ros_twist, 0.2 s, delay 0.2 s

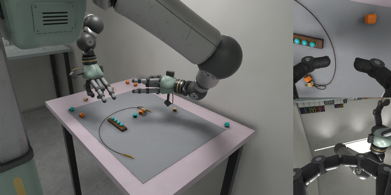R 438 -10 158, -33 94 -1, -94 -33 1, 0, tips 0 -11 128, 23 92 138, 0 4 130, -23 91 138. L 245 89 90, -2 -19 -98, -7 98 -19, 33, tips 0 26 128, 23 -102 129, 0 -24 130, -23 -102 129. Base. Camera -137 -668 487, 60 67 -43, 75 -66 2

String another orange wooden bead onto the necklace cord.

right_twist: {linear: {x: -0.002, y: 0.000, z: 0.001}, angular: {x: 0.00, y: 0.00, z: 0.00}}
right_gripper: {position: 0.000}
right_thumb: {thumb_x: 0.000, thumb_y: 0.000, thumb_z: 0.000}
right_index: {index_x: 0.000, index_y: 0.000, index_z: 0.000}
right_middle: {middle_x: 0.000, middle_y: 0.000, middle_z: 0.000}
right_ring: {ring_x: 0.000, ring_y: 0.000, ring_z: 0.000}
left_twist: {linear: {x: -0.108, y: 0.078, z: -0.058}, angular: {x: 0.06, y: -0.02, z: 0.15}}
left_gripper: {position: 0.033}
left_thumb: {thumb_x: 0.000, thumb_y: 0.000, thumb_z: 0.000}
left_index: {index_x: 0.000, index_y: 0.000, index_z: 0.000}
left_middle: {middle_x: 0.000, middle_y: 0.000, middle_z: 0.000}
left_ring: {ring_x: 0.000, ring_y: 0.000, ring_z: 0.000}
cmd_vel: {linear: {x: 0.000, y: 0.000}, angular: {z: 0.00}}
